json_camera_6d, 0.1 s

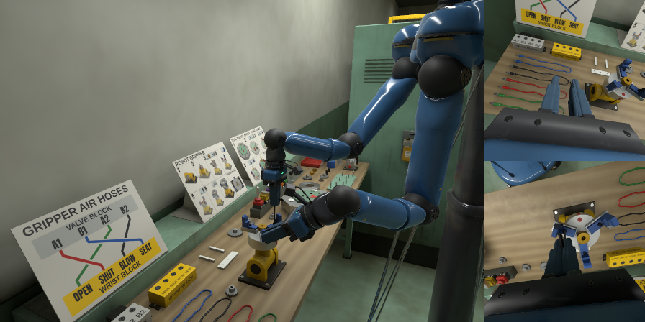R 116 142 1142, 2 96 28, -48 26 -84, 4. L 74 198 868, -72 46 51, 43 -27 86, 20. Base. Camera 1542, -3 -96 -29
{"right": {"position": [0.116, 0.142, 1.142], "rotation": [0.876, 0.116, -0.467, -0.481, 0.261, -0.837], "gripper": 0.004}, "left": {"position": [0.074, 0.198, 0.868], "rotation": [-0.539, -0.842, 0.001, 0.429, -0.274, 0.861], "gripper": 0.020}, "base": [0.000, 0.000, 0.000]}

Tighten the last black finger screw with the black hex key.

{"right": {"position": [0.116, 0.142, 1.143], "rotation": [1.000, -0.024, -0.004, 0.003, 0.288, -0.958], "gripper": 0.000}, "left": {"position": [0.074, 0.198, 0.868], "rotation": [-0.539, -0.842, 0.001, 0.429, -0.274, 0.861], "gripper": 0.020}, "base": [0.000, 0.000, 0.000]}
